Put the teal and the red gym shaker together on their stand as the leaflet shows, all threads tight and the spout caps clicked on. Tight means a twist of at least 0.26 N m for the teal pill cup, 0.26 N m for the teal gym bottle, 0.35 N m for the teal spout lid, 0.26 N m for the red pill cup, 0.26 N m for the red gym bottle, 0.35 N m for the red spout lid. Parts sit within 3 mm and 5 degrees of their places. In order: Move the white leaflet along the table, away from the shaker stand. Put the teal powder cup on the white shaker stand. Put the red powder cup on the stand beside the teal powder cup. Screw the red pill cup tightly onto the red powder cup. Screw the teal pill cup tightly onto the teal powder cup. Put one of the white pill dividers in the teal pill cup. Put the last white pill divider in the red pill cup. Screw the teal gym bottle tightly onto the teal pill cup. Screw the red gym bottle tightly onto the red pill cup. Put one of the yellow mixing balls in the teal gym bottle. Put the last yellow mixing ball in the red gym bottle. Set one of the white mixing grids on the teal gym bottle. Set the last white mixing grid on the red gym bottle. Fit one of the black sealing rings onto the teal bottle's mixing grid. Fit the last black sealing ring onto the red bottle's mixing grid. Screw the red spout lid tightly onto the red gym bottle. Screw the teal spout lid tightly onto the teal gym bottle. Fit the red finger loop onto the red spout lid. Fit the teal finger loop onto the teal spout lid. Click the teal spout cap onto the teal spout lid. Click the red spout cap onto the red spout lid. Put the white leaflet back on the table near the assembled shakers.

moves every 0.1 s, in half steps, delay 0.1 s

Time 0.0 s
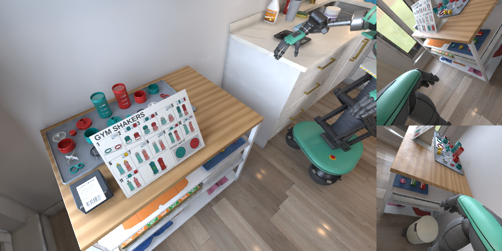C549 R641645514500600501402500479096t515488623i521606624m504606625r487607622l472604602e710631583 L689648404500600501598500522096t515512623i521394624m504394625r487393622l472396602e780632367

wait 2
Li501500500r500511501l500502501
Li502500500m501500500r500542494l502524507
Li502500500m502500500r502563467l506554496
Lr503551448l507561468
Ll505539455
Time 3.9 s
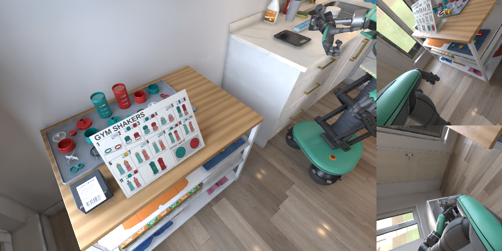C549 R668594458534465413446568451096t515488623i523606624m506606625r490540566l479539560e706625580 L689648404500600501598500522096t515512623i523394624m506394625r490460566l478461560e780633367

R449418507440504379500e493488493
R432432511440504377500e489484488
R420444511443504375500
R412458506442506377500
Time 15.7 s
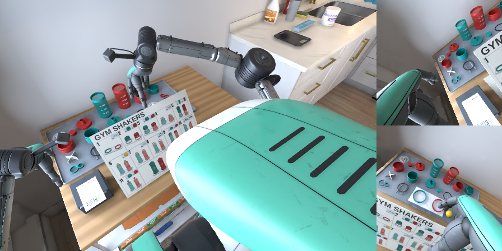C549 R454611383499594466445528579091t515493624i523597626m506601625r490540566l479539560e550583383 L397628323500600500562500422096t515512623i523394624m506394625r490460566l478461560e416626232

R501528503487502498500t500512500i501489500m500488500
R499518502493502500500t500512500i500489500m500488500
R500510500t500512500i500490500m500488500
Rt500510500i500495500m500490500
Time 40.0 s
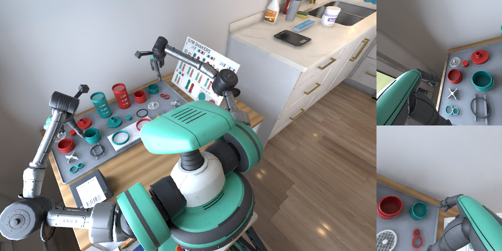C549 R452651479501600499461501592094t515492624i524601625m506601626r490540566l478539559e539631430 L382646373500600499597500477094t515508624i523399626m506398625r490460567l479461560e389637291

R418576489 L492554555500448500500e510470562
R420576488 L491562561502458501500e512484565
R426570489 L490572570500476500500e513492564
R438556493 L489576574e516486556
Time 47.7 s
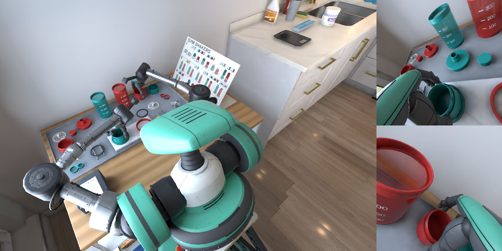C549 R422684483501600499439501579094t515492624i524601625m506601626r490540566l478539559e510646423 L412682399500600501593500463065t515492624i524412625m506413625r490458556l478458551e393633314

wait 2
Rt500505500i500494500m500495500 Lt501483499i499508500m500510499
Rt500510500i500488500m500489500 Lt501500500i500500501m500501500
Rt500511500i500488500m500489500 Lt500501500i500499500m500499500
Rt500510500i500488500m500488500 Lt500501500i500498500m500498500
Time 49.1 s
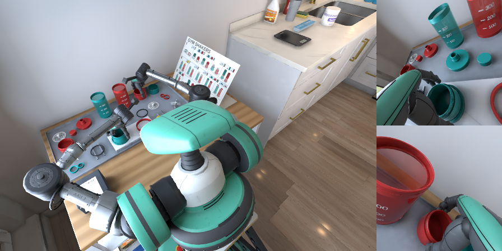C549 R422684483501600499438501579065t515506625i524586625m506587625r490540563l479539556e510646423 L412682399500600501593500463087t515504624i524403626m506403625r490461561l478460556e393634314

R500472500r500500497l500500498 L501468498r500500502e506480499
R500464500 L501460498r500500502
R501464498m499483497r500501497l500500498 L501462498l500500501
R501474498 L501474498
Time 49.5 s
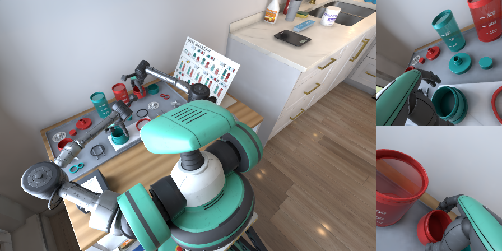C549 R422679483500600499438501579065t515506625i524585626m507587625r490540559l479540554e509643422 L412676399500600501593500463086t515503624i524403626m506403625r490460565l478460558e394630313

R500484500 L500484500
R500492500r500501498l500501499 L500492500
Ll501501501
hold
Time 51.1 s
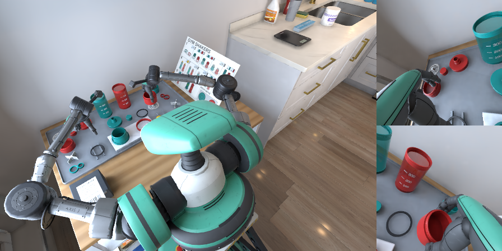C549 R444669453499600501452499587065t516506625i524585626m506586625r490543556l478542551e540639432 L377667393501600500593499463090t515506624i524401625m506401625r490460566l479461560e391632299

R488500384498512499500e465482491 L400536482501500503500
R486504390498510499500 L410538484
R486508405499508497500 L423538485
R489510426499506497500 L442534490
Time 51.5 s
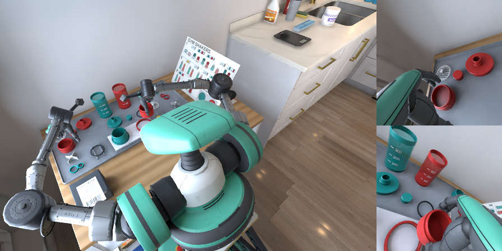C549 R442670429499600500459499591065t516506625i524585626m506586625r490543556l478542551e534636431 L356674390500600500593500462090t515506624i524401625m506401625r490460566l479461560e389637295

R491508451498504499500 L461522494
R496504473 L481512497
R500500488
hold
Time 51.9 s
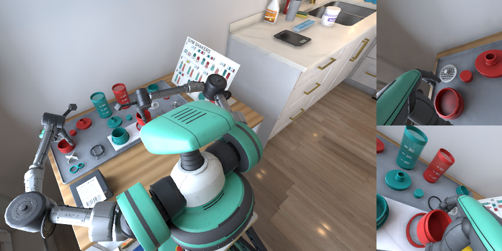C549 R440671420500600500461500592065t516506625i524585626m506586625r490543556l478542551e528636429 L348679388500600500593500462090t515506624i524401625m506401625r490460566l479461560e389640294

hold
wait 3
L502496501
hold
hold
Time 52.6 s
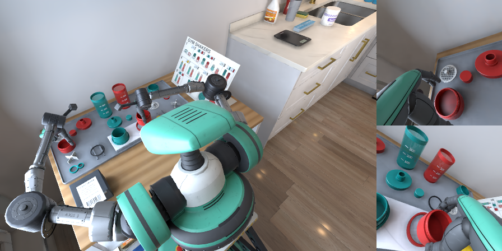C549 R440671420500600500461500592065t516506625i524585626m506586625r490543556l478542551e528636429 L349679389500600500593500462090t515506624i524401625m506401625r490460566l479461560e389640294

hold
R497498501 L498508499
R494500501 L497518498
R490510501 L495526497
R490520501 L497530498e499502497
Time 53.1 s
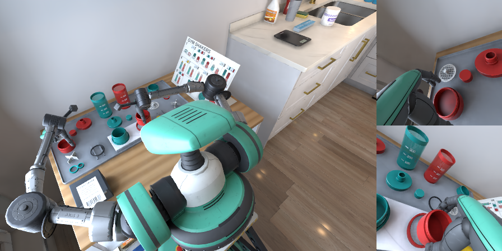C549 R439671420500600500461500592065t516506625i524585626m506586625r490543556l478542551e527636429 L348681388500600500593500462090t515506624i524401625m506401625r490460566l479461560e389640294

R493528500 L498530499
R496532499 L500528500
R498530499e503506502 L500526500
R501526498 L500520500
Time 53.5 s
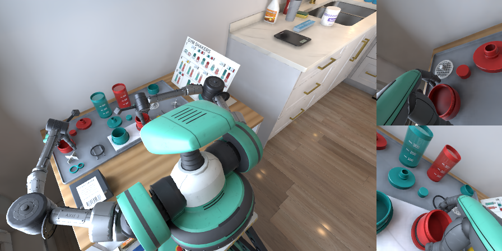C549 R438678420500600500461500592065t516506625i524585626m506586625r490543556l478542551e526639429 L348688388500600500593500462090t515506624i524401625m506401625r490460566l479461560e388641294

R501518498t501533495i497482498m500483497 L501514498
R500514500 L501510498
hold
L500504500
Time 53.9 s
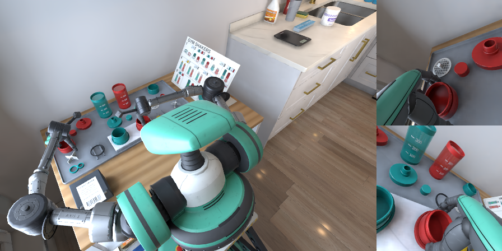C549 R438681420500600500461500592065t515506625i523585625m506586625r490543556l478542551e526640429 L348690388499600501593501462090t515506624i524401625m506401625r490460566l479461560e388643293

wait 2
Rt501517499i499491500m500492499 L500494500t500494500i500505500m500506500
Rt501500500i500499500m500499500 L500484500t500488500i500511500m500512500
Rt500499500i500501500m500501500 L500484500t500488500i500511500m500512500
Rt500499500i500502500m500502500 Lt500489500i500511500m500512501
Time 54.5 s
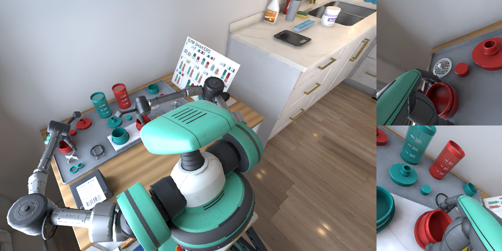C549 R437681420500600500461500592066t515505624i523586626m506587625r490543556l478542551e526640430 L347689388499600500593501462078t515500625i524406626m506407625r490460566l479461560e388642293

Rt500499500i500502500m500502500 Lt500496500i500501500m500502500
Rt500498500i500503500m500503500 Lt500484500i499505500m500506499r500499498l500500498
Rt500493500i500509500m500508500r500498504l500499503 Lt501471497i499510500m500512498r500500497
Rt500494500r500499503 Lt502468496i499514500m500515498l501500497
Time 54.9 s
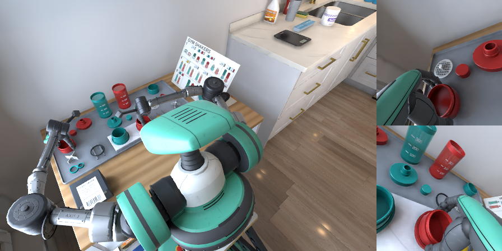C549 R438682420500600500461500592071t515503624i523588625m506589625r490543556l478542551e526640430 L347688388500600500593501462068t515495624i524412626m506412626r490460566l479461559e388642293

Rr500498507l501498506 Lt502467495i499517499m500518497r500500497
Rr500500504l501499504 Lm500519497r500500497l501499497
Rr500500504l500500503 Lr500500497
R500498500r500500502l500500502 Lr500500497l500500498
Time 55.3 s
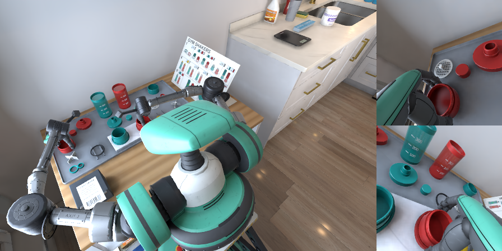C549 R438682420500600500461500592085t515496624i523596626m506596625r490541562l478540556e526640429 L347688388500600500593500462065t515493625i524413626m506412625r490460562l479461556e388642293

R500486500r500500502 Lr500500497l500500498
R501472498
R501462498r500500501l501500501
R500460500r500499501 Lr499499498l500499499
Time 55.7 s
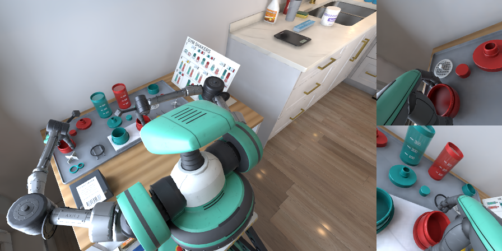C549 R438680420500600500461500592085t515496624i523596626m506596625r490541564l478540558e526639429 L347688388500600500593500462065t515493625i524413626m506413625r491460559l479460553e388642293

R500468500
R501480498r500499501l500500501 L500498500
R500490500 L500490500r500498499l500499499
R500496500 L500478500
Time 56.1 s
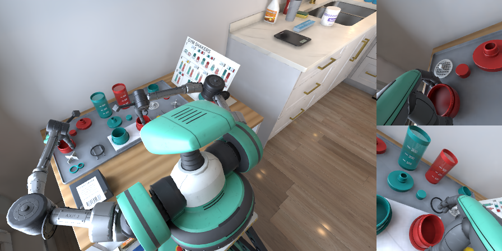C549 R438672420500600500461500592085t515496624i523596626m506596625r490541565l479539559e526637429 L347688388500600500593500462065t515493625i524413626m506413625r490459557l478459552e388642294

L500468500
L500464500
L501468498
L503476499
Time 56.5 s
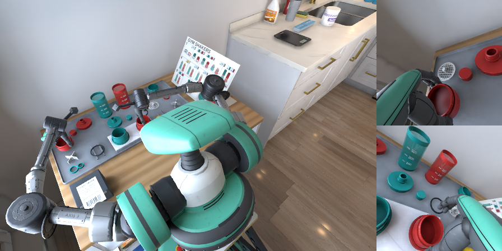C549 R438672420500600500461500592085t515496624i523596626m506596625r490540566l478539560e526636429 L347683388500600500593500462065t515493625i524413626m506413625r490458556l478458551e388641294

L500488500498500499500
L500496500
hold
hold
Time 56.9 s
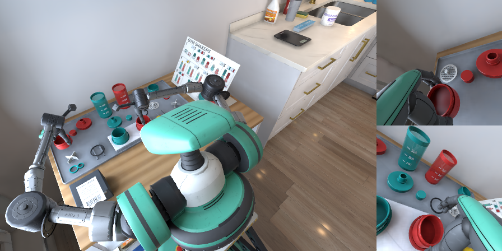C549 R438672420500600500461500592085t515496624i523596626m506596625r490540566l478539560e526636429 L348680388500600500593500462065t515493625i524413626m506413625r490458556l478458551e389640294

R502488508t500498500i501503500m500503500
R501478520500496500500 L502498501
R502468540500490500500 L512492503
R506462559500484500500e532488507 L526486508
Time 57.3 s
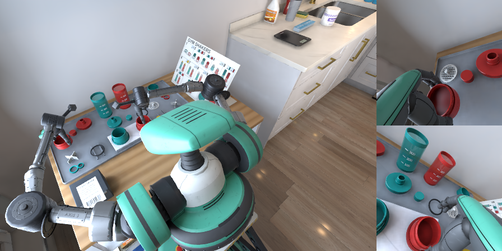C549 R438670422500600500460500592089t515495624i524599625m506598625r490540566l478539560e527636429 L348680388500600500593500462065t515493625i524413626m506413625r490458556l478458551e389640294

R508468582500480500500e539494509 L548476518e503484509
R507480598500478500500e538506511 L570468525500498500500e506480516
R507496605499480502500e534514510 L587466531e507478526
R509506606501480503500 L597470535500498500500e507480536
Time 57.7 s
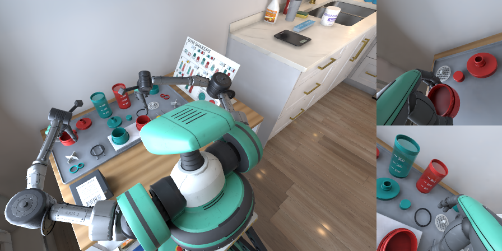C549 R439663439501600500448501585090t515494624i524599625m506599625r490540566l478539560e534635431 L357675392500600500593500463065t515493625i524413626m506413625r490458556l478458551e389637296

R507516605502480501500 L601472536500496500500e510476543
R507520605502480501500 L603474537
R507526605499480502500 L603478537498498499500
R507528605499480502500 L604476538499498497500
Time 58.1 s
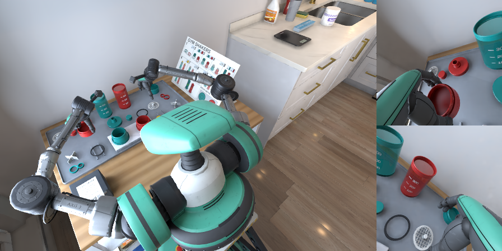C549 R440666462501600500435501576090t515494624i524599625m506599625r490540566l478539560e538639432 L379669399499600500594501465065t515493625i524413626m506413625r490458556l478458551e391632305

R507534603502480501500 L604478538499496497500e525474560
R505536597502482501500 L603482537e530472563
R504536584502484501500 L604486535500498500500e534478565
R503534572502486501500 L606492536500498500500e539484569
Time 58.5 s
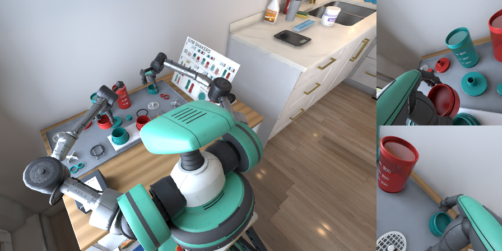C549 R442673485501600499425501566090t515494624i524599625m506599625r490540566l478539560e534643432 L402665407500600500594500467065t515493625i524413626m506413625r490458556l478458551e396627318

R501524549502492501500 L604496538498496499500e545486570
R500516529502496501500 L603500537e552478566
R501506513 L593502533e552472551
L579506526501498498500e548482546
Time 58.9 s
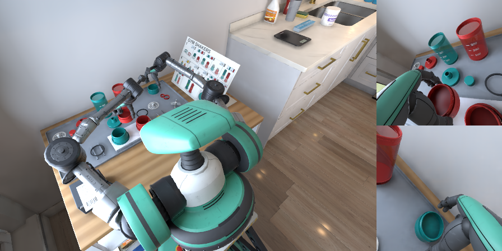C549 R443678496501600500420501560090t515494624i524599625m506599625r490540566l478539560e526645430 L425664415500600500595500470065t515493625i524413626m506413625r490458556l478458551e406623333

L556508517
L533504512
L516500505
R499498497
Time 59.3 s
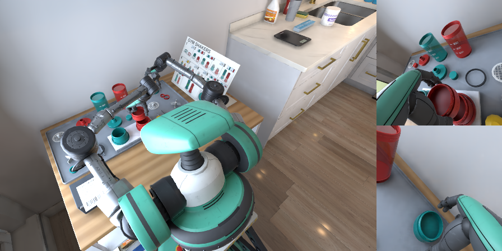C549 R443679497500600500420500560090t515494624i524599625m506599625r490540566l478539560e526646430 L437666420500600500596500471065t515493625i524413626m506413625r490458556l478458551e414621340

hold
hold
hold
hold
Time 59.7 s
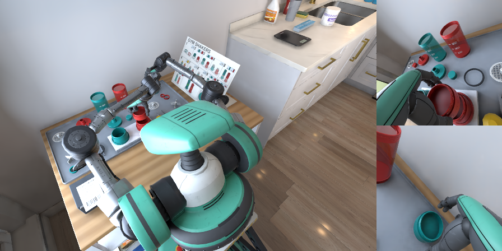C549 R443679497500600500420500560090t515494624i524599625m506599625r490540566l478539560e526646430 L438666420500600500596500471065t515493625i524413626m506413625r490458556l478458551e414621340

R498498499 L501508498
R497500501 L501518498
R494508501 L503524499
R494516501 L503526499
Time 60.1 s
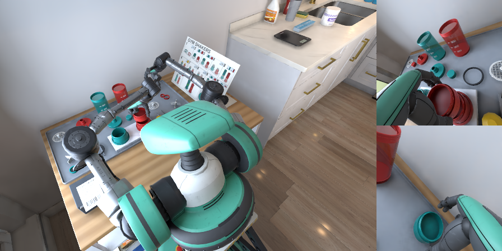C549 R442679497500600500420500560090t515494624i524599625m506599625r490540566l478539560e526646430 L438668420500600500596500471065t515493625i524413626m506413625r490458556l478458551e414622341

R494524501 L503526499
R494528501 L500522500
R496528499 L500516500
R498526499 L500510500
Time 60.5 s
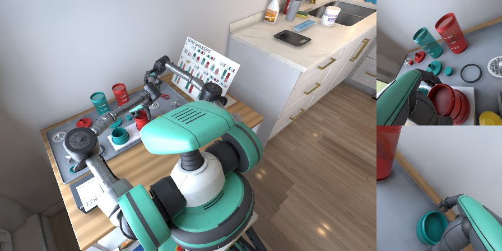C549 R441685497500600500420500560090t515494624i524599625m506599625r490540566l478539560e524648430 L438674420500600500596500470065t515493625i524413626m506413625r490458556l478458551e413625341

R503526499 L501504498
R501522498
R500516500
R499516502m500503500
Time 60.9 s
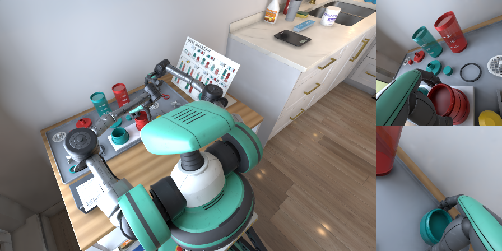C549 R441689497500600501420499560088t515494624i524599625m506596625r490540566l478539560e525651430 L439675420500600500596500470065t515493625i524413626m506413625r490458556l478458551e413625341

Rm501505500 L499502502
hold
R502512501497500498500m501507501
Rm500508501
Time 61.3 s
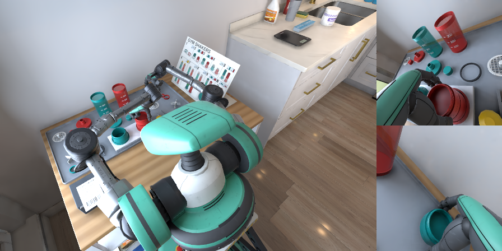C549 R441689497499600501420498560088t515494624i524599626m506595625r490540566l478539560e526651430 L439675420500600501595500470065t515493625i524413626m506413625r490458556l478458551e413625341

Rm500509501
Rm500510500 L499506502
L499508502500504500500
Rm500511500 L496508502500522500500
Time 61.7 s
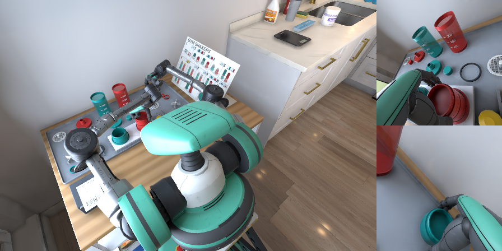C549 R441689497499600501420498560088t515494624i524599626m506596625r490540566l478539560e526651431 L439675420500600501595500470065t515493625i524413626m506413625r490458556l478458551e413625342

Rm500511500 L496508502498544499500
Rm500512500 L496508502498572499500
Rm500512499 L496508502500594500500
Rm500513499 L496508502500604500500
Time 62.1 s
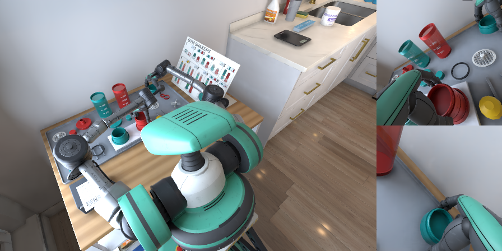C549 R441689497499600501420498560089t515494624i524599626m506597626r490540566l478539560e526651431 L439675420500600500576500435065t516493625i524413626m506413625r490458556l478458551e407627336

L496508502500606500500
Rm500513499 L496508502501606498500
Rm500514498 L496508502501606498500
L495508504500606500500
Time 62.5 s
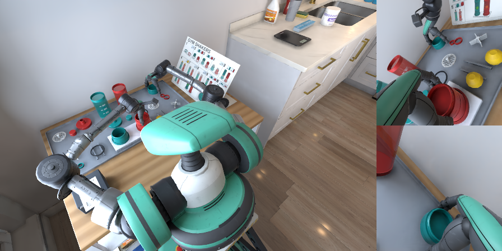C549 R441689497499600501420498560089t515494624i524599626m506597626r490540566l478539560e526651431 L439675420500600500517500402065t516493625i524413626m506413625r490458556l478458551e396635323

Rm500515498 L495510504500606500500
L493510503501604498500
Rm500516498 L493510503501604498500
L495510504500606500500
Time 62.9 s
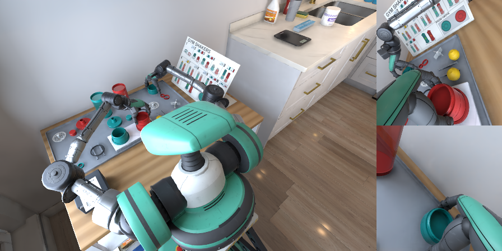C549 R441689497499600501420498560089t515494624i524599626m506597625r490540566l478539560e526651431 L439675420499600500435500424065t517493625i524413625m506413625r490458556l478458551e395645324

Rm500516498 L495512504498606499500t499467494i498516499r500499499
Rm500517498 L495512504498606499500
L497512505500604500500
L497510505500584500500
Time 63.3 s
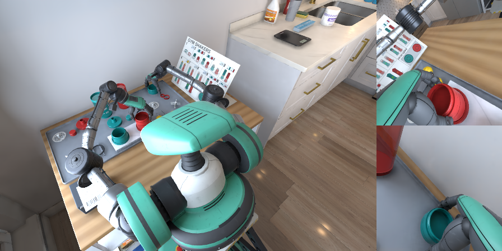C549 R441689497499600501420498560089t515494624i524599626m506597625r490540566l478539560e526651431 L439675420500600501400500492065t516493625i524413625m506413625r490457556l478458551e405649339

Rm500518497 L498510503498560499500
L498510503499534502500
hold
Rm500519497
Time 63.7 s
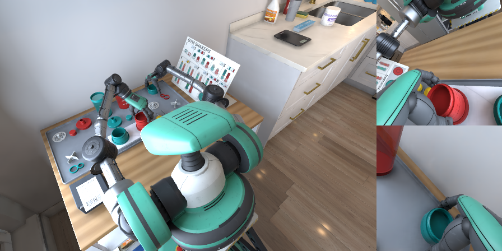C549 R441689497499600501420498561089t515494624i524599626m506598625r490540566l478539560e526651431 L439675420500600501404500529065t516493624i524413625m506413625r490457556l478458551e416647350

hold
Rm500519497 L498502503t499475497i499512500m501513498
Rm500520497 L497500505t500491500i500504500m500505500
L497498505t501500500i500499500m500499500
L498494503t501501500i500499500e500486500
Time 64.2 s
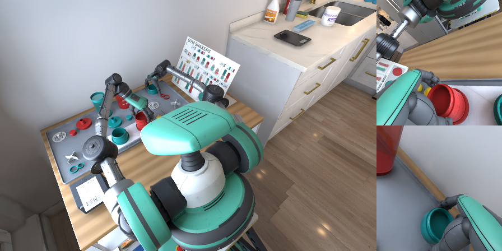C549 R441689497499600501420498561089t515494624i524599626m506598625r490540566l478539560e527651431 L439675420500600500404499529067t515494624i524413625m506412626r490457556l478458551e417647351

Rm499521496 L498492503t500501500i500498500m500498500e500482500
Lt500502500i500498500m500498500e500488500
L498502503498498499500t500506500i500494500m500495500r500501501l500501501
Rm499521496 L498502503498478499500t500509500i500491500m500491500r500501502
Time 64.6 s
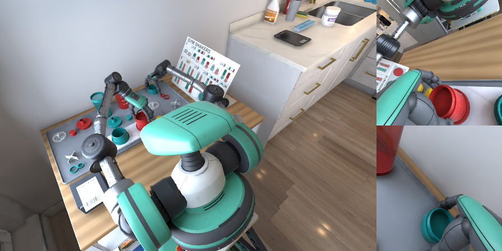C549 R441689497499600501420498560089t515494624i524599626m506598625r490540566l478539560e527651431 L439673420499600501404499529072t515497624i524410625m506410626r490457556l478458551e417644351

Rm500522496 L498502503500454500500t500507500i499494500m500494500r500502506l501502505
L496502502500426500500t500503500r500501504l501501504
L495504504499404497500r500503504l501502504
Rm499523496 L496502502499394497500t500499500r500502503l501501503
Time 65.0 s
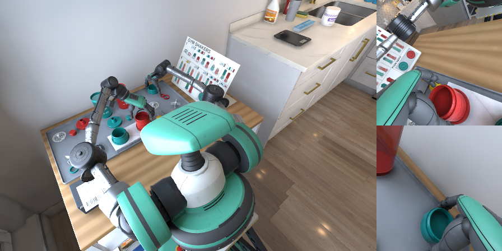C549 R442689497499600501420498560089t515494624i524599626m506598625r490540566l478539560e527651431 L439674420499600500401499487087t515504624i523403626m506403626r490459561l479460555e408646343

L496500502501394498500r500501503
Rm499523495 L498502503501394498500m501500500r500500502l500500502e457480426
L499504502501392498500r500500502
Rm499523495 L499502502501394498500r500500502
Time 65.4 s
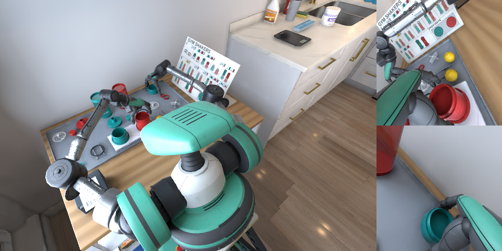C549 R442689496499600501420499560089t515494624i524599626m506598625r490540566l478539560e527651431 L439674420499600499440499420086t515503624i523403626m506403626r490461564l479462558e396646327

Rm500524495 L499502504501398498500r500499501l500499501
L499502504501398498500r500499501e511454505
L499504504498394499500
L498502503498392499500e537454549
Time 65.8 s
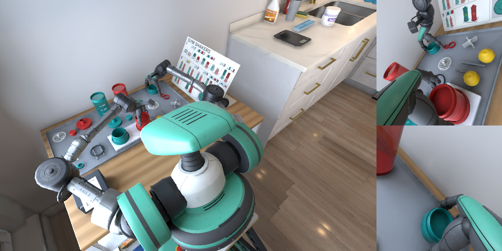C549 R442689496499600501420499560090t515494624i524599626m506598625r490540566l478539560e527651431 L439674420500600500504500400086t515503624i523403626m507403626r490460565l479461559e395637322

L499504504499394502500
Rm499524495 L499502504499394502500e560456568
L498504503497392501500
Rm499525495 L498502503496392499500e572478572
